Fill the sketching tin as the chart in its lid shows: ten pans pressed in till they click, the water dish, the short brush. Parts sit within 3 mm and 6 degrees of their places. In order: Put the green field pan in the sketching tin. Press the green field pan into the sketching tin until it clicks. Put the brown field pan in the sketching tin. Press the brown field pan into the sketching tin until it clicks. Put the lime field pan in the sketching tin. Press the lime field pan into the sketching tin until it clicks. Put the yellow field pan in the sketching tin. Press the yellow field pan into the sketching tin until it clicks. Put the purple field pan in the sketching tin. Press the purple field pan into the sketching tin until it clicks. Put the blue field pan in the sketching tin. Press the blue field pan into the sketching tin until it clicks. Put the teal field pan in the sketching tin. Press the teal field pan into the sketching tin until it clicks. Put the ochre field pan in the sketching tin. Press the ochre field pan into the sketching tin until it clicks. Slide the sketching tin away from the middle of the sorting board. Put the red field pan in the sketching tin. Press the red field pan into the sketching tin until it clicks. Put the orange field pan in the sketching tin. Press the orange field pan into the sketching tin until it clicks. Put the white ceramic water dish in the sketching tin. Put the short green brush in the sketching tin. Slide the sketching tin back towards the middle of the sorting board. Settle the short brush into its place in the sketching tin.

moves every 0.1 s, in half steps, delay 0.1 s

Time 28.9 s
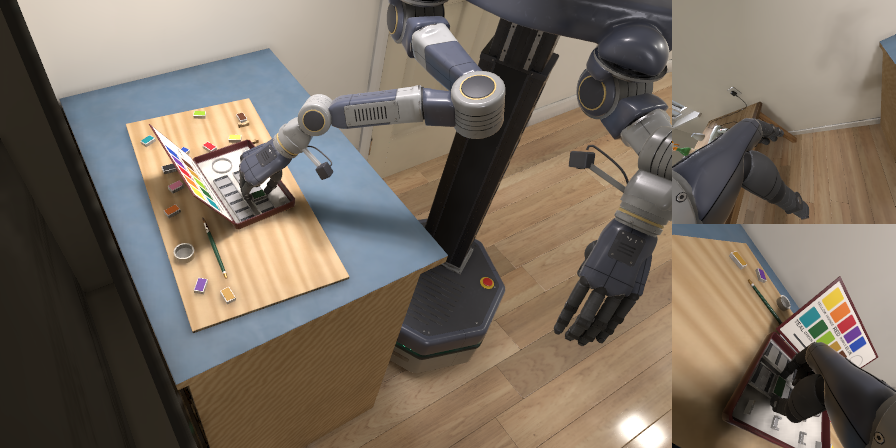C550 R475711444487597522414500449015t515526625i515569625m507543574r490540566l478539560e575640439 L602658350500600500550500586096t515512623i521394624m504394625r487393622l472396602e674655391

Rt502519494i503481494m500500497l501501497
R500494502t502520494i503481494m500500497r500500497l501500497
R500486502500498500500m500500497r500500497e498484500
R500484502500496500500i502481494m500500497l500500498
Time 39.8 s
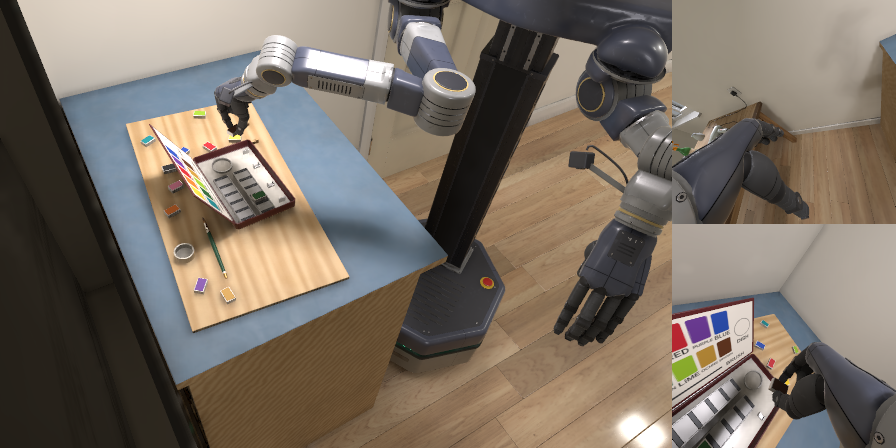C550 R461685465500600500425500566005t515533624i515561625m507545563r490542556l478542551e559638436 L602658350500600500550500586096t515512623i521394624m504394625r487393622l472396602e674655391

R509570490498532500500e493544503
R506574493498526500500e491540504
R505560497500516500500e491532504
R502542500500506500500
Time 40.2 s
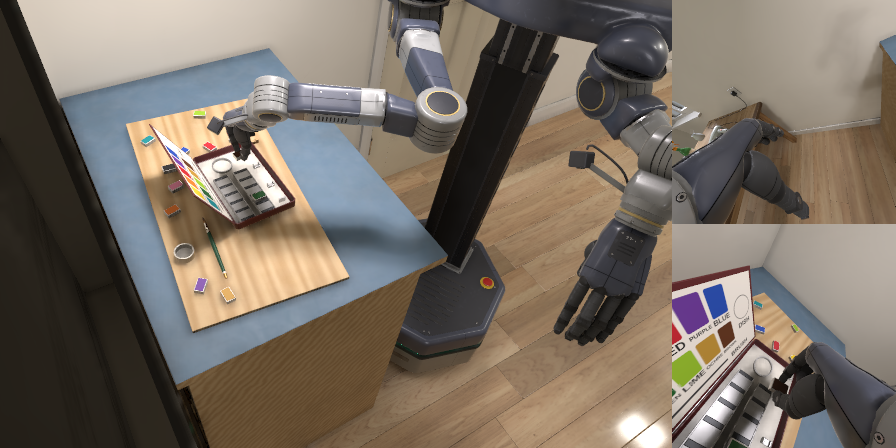C550 R464700461500600500443500582005t515533624i515561625m507545563r490542556l478542551e558649437 L602658350500600500550500586096t515512623i521394624m504394625r487393622l472396602e674655391

R500526502
R500518502
hold
hold
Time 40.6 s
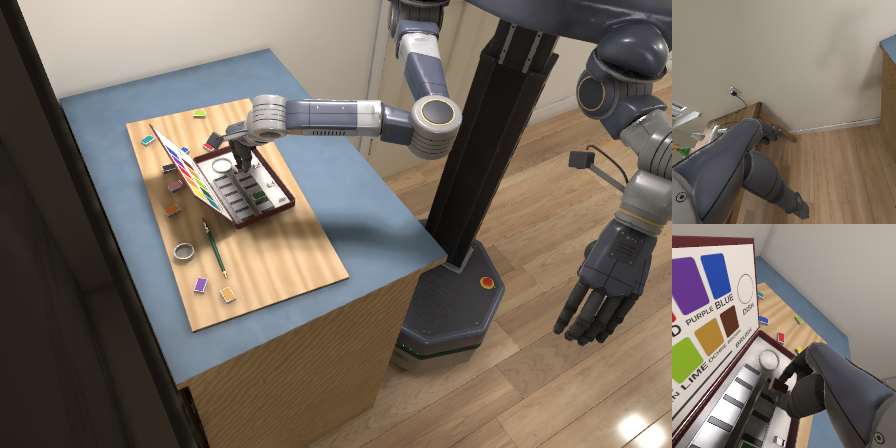C550 R464707461500600500445500584005t515533624i515561625m507545563r490542556l478542551e558653437 L602658350500600500550500586096t515512623i521394624m504394625r487393622l472396602e674655391

hold
R499506504500502500500
R500512502
R500514502500502500500
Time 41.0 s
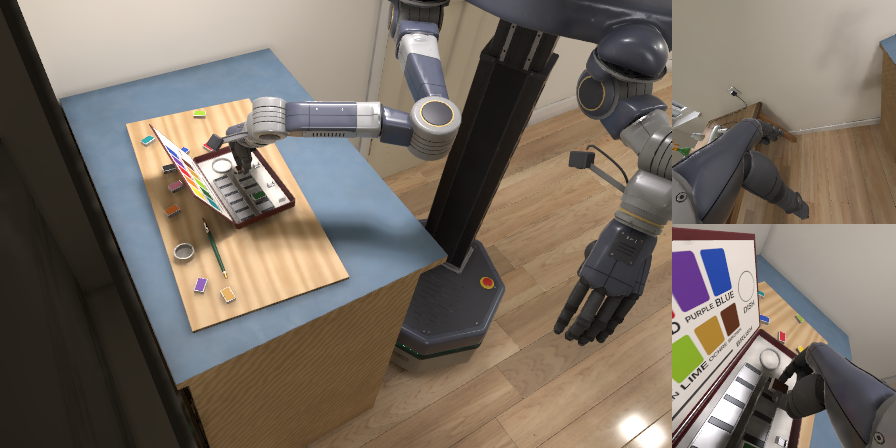C550 R464708461500600500446500584005t515533624i515561625m507545563r490542556l478542551e558653437 L602658350500600500550500586096t515512623i521394624m504394625r487393622l472396602e674655391

R501514502
R501512502
R500508502
hold
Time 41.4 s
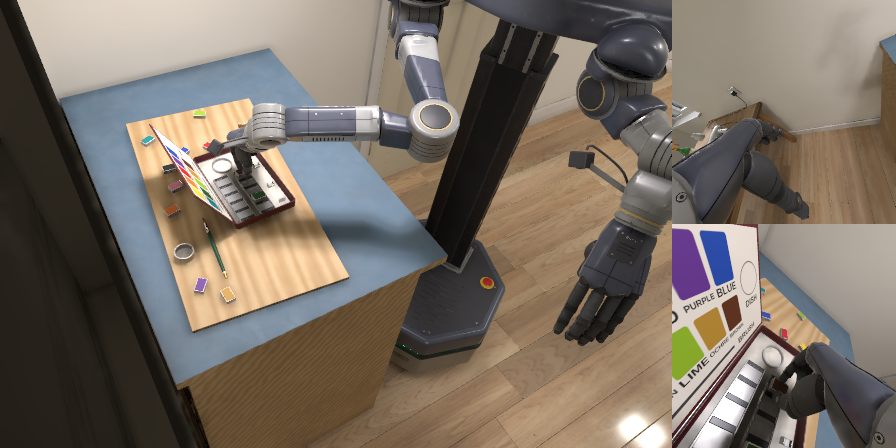C550 R464711461500600500446500584005t515533624i515561625m507545563r490542556l478542551e558655438 L602658350500600500550500586096t515512623i521394624m504394625r487393622l472396602e674655391

R500502502
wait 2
R500498502t501509498i501492498
R500496502t500499500i500499500
R500494502t500498500i500501500
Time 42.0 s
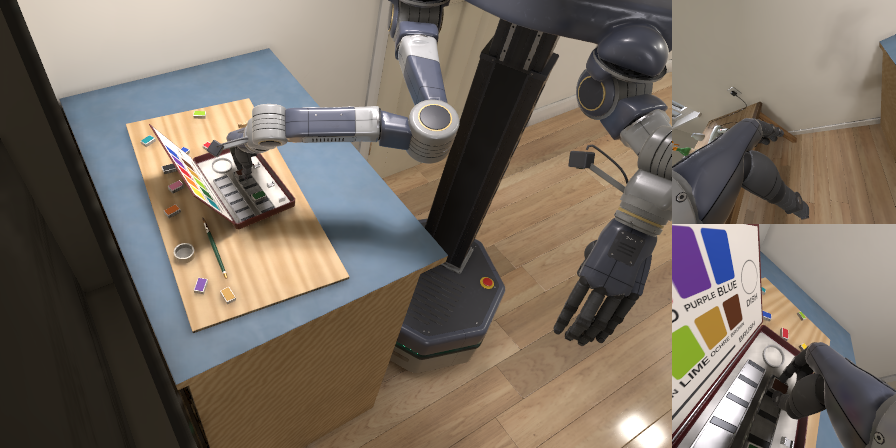C550 R464711461500600500446500584006t515532624i515562625m507545563r490542556l478542551e557656438 L602658350500600500550500586096t515512623i521394624m504394625r487393622l472396602e674655391

R501492504t500497500i500502500
R501486504t500497500i500504500
R501480502498500500500t500495500i500505500m500500502r500499502l500499501
R506484493497500497500m500497504r500497503l501498505
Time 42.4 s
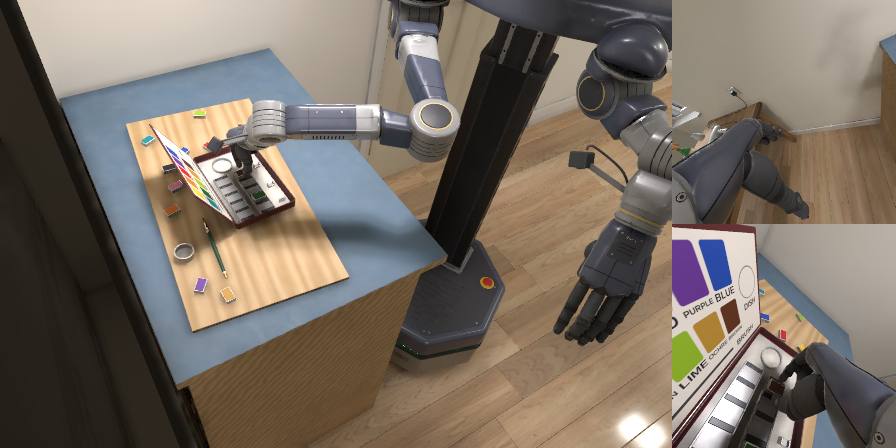C550 R464709461500600500446500584011t514529624i515565625m507545563r490542556l478542551e558655438 L602658350500600500550500586096t515512623i521394624m504394625r487393622l472396602e674655391

R511492486493500494500m500498507r500498506l500499503e501478496
R514498485493500494500m499499507r500499504l501499506e503480497
R513502487493500496500m499501506r500500503l500499504
R508504492t501500500r500500502
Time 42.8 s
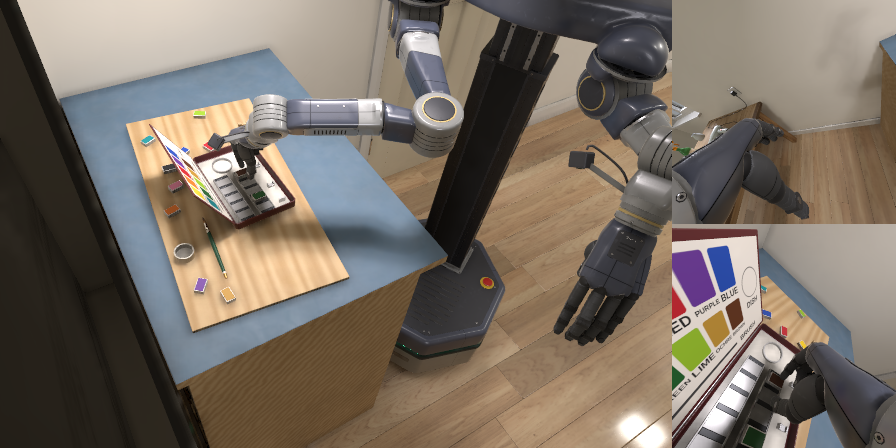C550 R466707458503600496447505584015t514525624i515568625m506542570r490540562l478540556e558651437 L602658350500600500550500586096t515512623i521394624m504394625r487393622l472396602e674655391

Rr500500502
Rm500501502r500500502l501500501
Rr500500502l501500501
Rr500500502
hold
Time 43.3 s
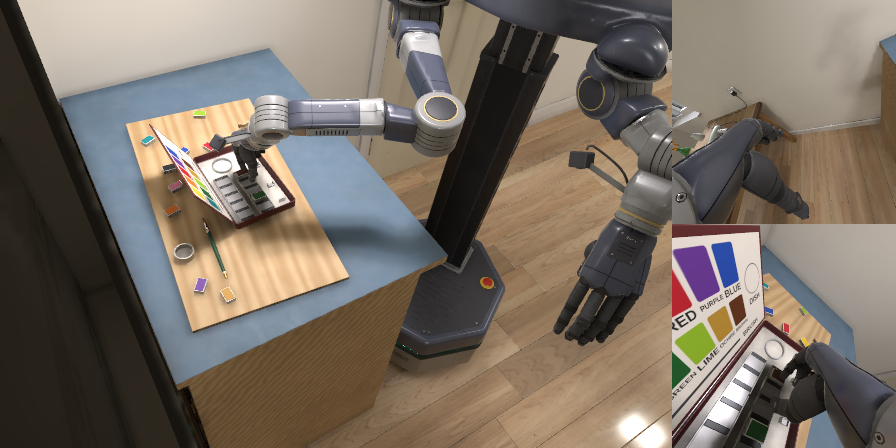C550 R467708457504600494447507584016t515525624i515568625m506544574r490540565l479539559e559650437 L602658350500600500550500586096t515512623i521394624m504394625r487393622l472396602e674655391

hold
hold
hold
R499502504
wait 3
R500502502
R500508502
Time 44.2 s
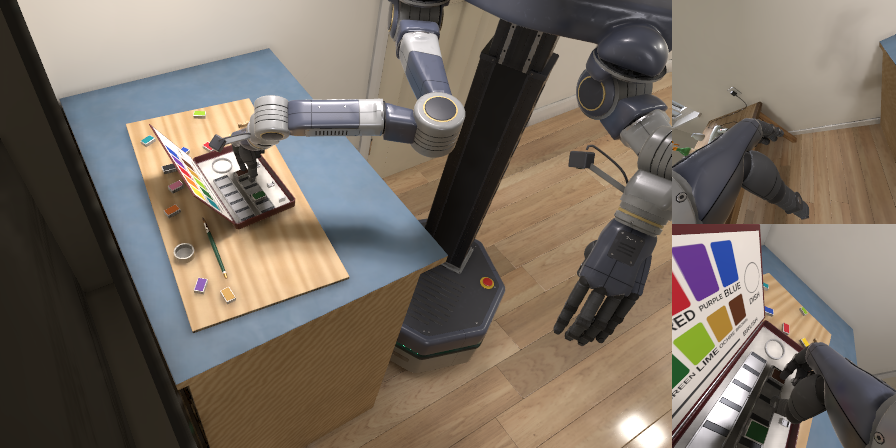C550 R467708457504600494447507584016t515525624i515568625m506544574r490540566l479539559e559651437 L602658350500600500550500586096t515512623i521394624m504394625r487393622l472396602e674655391

R501514502
R501520502
R502526500499500498500
R500528498i499502501
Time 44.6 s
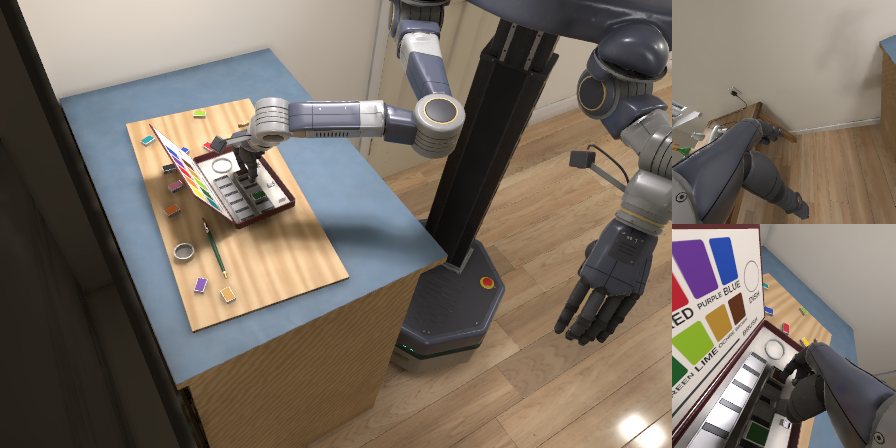C550 R467709457502600495447506584015t515525624i516566625m506544574r490540566l479539559e559652437 L602658351500600500550500586096t515512623i521394624m504394625r487393622l472396602e674655391

R502520499i499504501
R503510497i499505502
R502498499i499505502e499486498
R502488500i499505502
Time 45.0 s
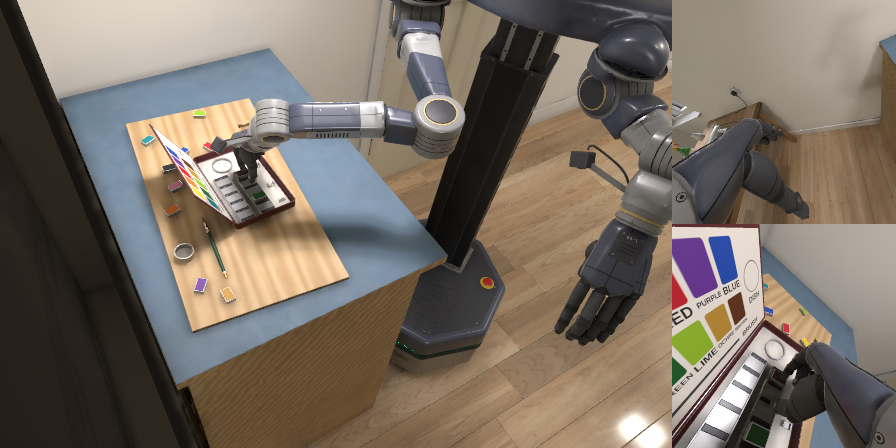C550 R467709457502600495447505584015t515525624i515566624m506544574r490540566l479539559e559653437 L602658350500600500550500586096t515512623i521394624m504394625r487393622l472396602e674655391

R501488502
Ri500499500
hold
hold
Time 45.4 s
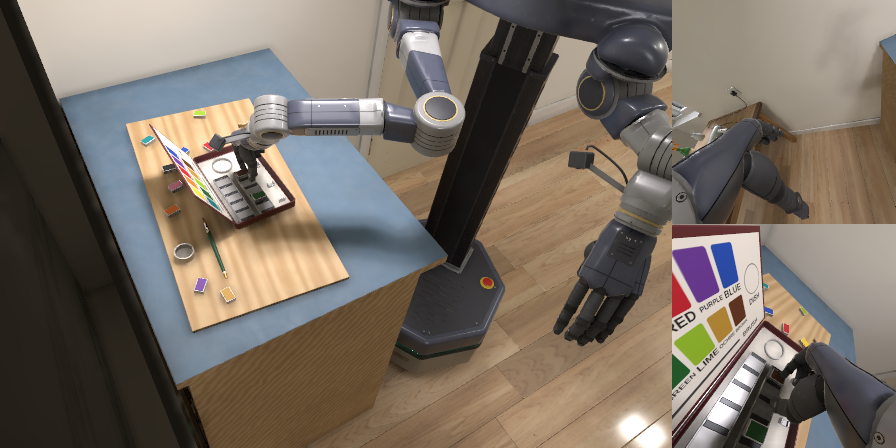C550 R467707457504600494447507584017t515525624i515571626m506544574r490540566l479539559e559650437 L602658350500600500550500586096t515512623i521394624m504394625r487393622l472396602e674655391

R490488518500498500500t500497500i500501499
R479478538500494500500t500491500i500508499
R468476558500484500500t500491500e474482496
R460478573500474502500e462476497
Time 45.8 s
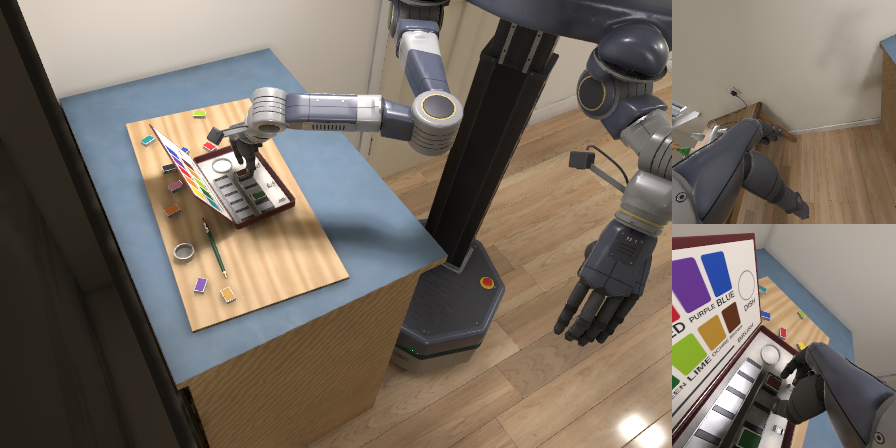C550 R465705460504600494445507583020t515522624i515571625m506544574r490540566l479539559e557649437 L602658350500600500550500586096t515512623i521394624m504394625r487393622l472396602e674655391

R460486581501468502500e459478499
R460490581501464502500e451472501
R459480577501464502500
R459466570501464502500
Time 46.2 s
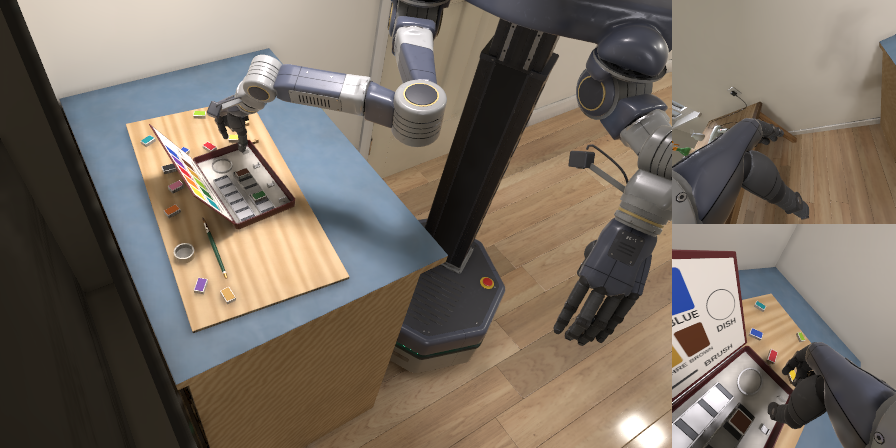C550 R456702477504600496427506568030t515516624i515578625m506544574r490540566l479539559e547643436 L602658350500600500550500586096t515512623i521394624m504394625r487393622l472396602e674655391

R458456566501462502500
R456454564503462503500e429444520
R454454563503462503500e426446528
R454460563501462502500e421450537
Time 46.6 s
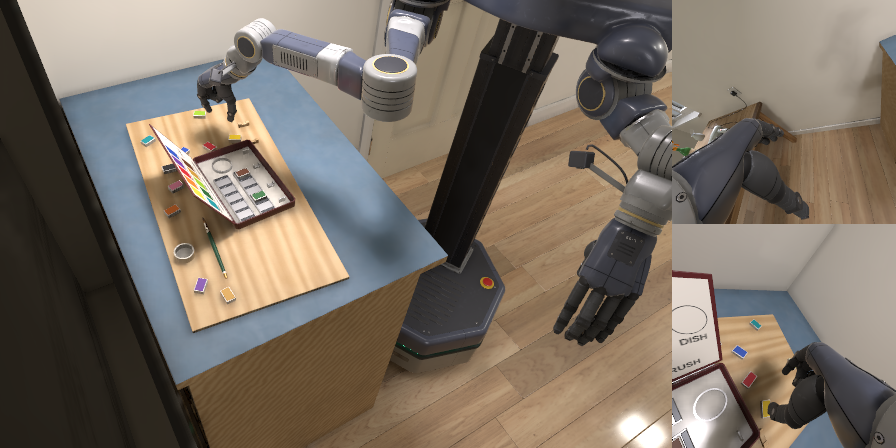C550 R445692493504600499410504542030t515516624i515578625m506544574r490540566l479539559e528629441 L602658350500600500550500586096t515512623i521394624m504394625r487393622l472396602e674655391

R453472567499462504500
R451490569499464504500
R457522562501464502500
R466554549501464502500
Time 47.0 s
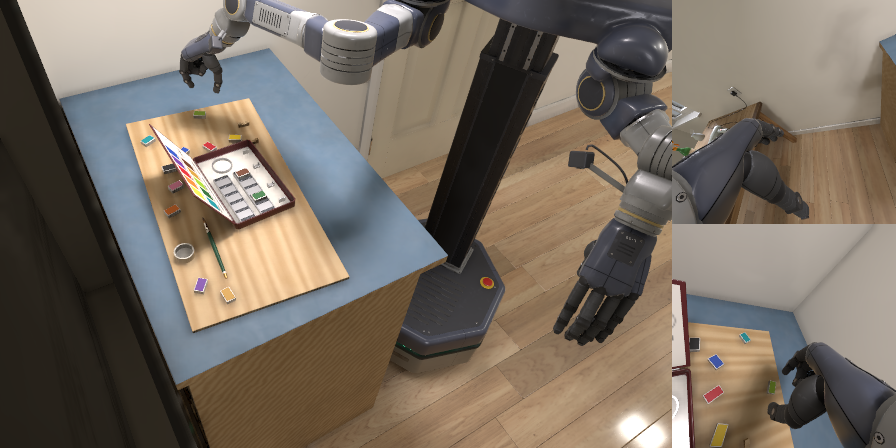C550 R436687506502600499402502519030t515516624i515578625m506544574r490540566l479539559e513623450 L602658350500600500550500586096t515512623i521394624m504394625r487393622l472396602e674655391

R478574532499468504500e443530542
R490578518500476502500e460534532
R496564509500488502500
R501544504500496502500
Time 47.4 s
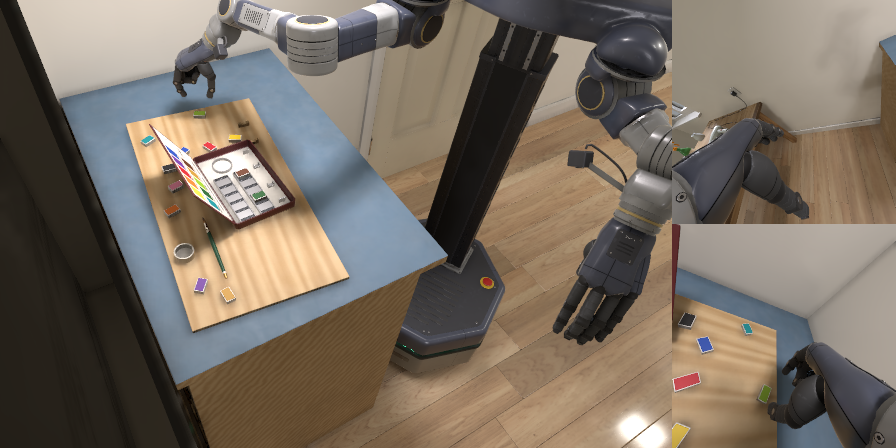C550 R430701513501600500400501496030t515516624i515578625m506544574r490540566l479539559e500629460 L602658351500600500550500586096t515512623i521394624m504394625r487393622l472396602e674655391

R504526501
R502516500
R501508502
R501502502
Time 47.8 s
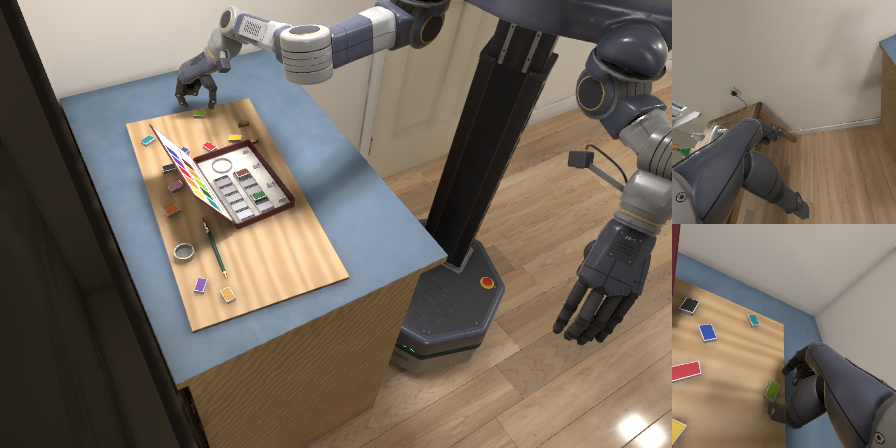C550 R430708514500600500400500494030t515516624i515578625m506544574r490540566l479539559e498634460 L602658350500600500550500586096t515512623i521394624m504394625r487393622l472396602e674655391

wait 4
R502498500
hold
R502498500
hold
hold
R502504500t500506500i500495500
